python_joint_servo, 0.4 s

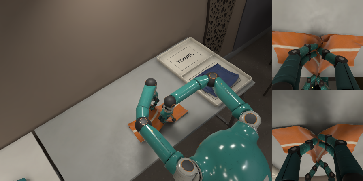R joints 121 37 -79 100 89 -86 0, 480 35 890, 17 1 -99, 0 100 1, 0, tips 0 -8 144, 12 9 146, -12 8 146. L joints 118 34 -78 59 -82 92 -39, 609 36 888, -4 0 -100, 0 -100 0, 0, tips 0 8 144, 12 -7 145, -12 -7 145. Torso joints 384. Base. Camera -257 657 2367, 55 -32 -77, -57 -82 -7
right.servo_j([2.119, 0.647, -1.384, 1.741, 1.550, -1.492, -0.008])
right.gripper.move(0.000)
right.move_thumb(0.000, -0.008, 0.144)
right.move_index(0.012, 0.009, 0.146)
right.move_middle(-0.012, 0.008, 0.146)
left.servo_j([2.065, 0.589, -1.359, 1.027, -1.435, 1.608, -0.685])
left.gripper.move(0.000)
left.move_thumb(0.000, 0.008, 0.144)
left.move_index(0.012, -0.007, 0.145)
left.move_middle(-0.012, -0.007, 0.145)
torso.move(0.384)
base.move(0.000, 0.000, 0.000)

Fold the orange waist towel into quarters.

right.servo_j([2.140, 0.644, -1.372, 1.730, 1.571, -1.518, -0.014])
right.move_thumb(0.000, -0.004, 0.143)
right.move_index(0.012, 0.004, 0.144)
right.move_middle(-0.012, 0.004, 0.144)
left.servo_j([2.083, 0.592, -1.351, 1.019, -1.425, 1.627, -0.689])
left.move_thumb(0.000, -0.005, 0.138)
left.move_index(0.012, 0.003, 0.141)
left.move_middle(-0.012, 0.002, 0.141)
